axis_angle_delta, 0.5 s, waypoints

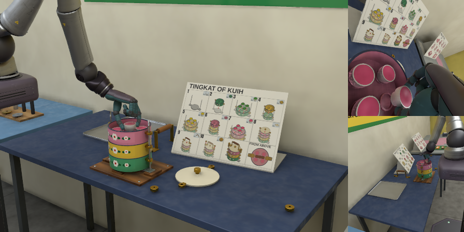R 333 -329 187, -10 -29 -95, 72 -68 13, 23, tips 15 21 124, 15 72 125, 6 45 63, -10 43 56, -22 42 51. Base. Camera -689 -1319 659, 75 59 -30, 61 -79 -1

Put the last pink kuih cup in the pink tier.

position: -0.1 0.2 -1.6; rotation: -0.99 0.08 -0.07 0.2; gripper: 0.8; thumb: 0.0 1.2 -0.2; index: 0.1 -1.1 -0.2; middle: 0.0 0.0 0.0; ring: 0.0 0.0 0.0; little: 0.1 -0.1 0.0
base: 0.0 0.0 0.0
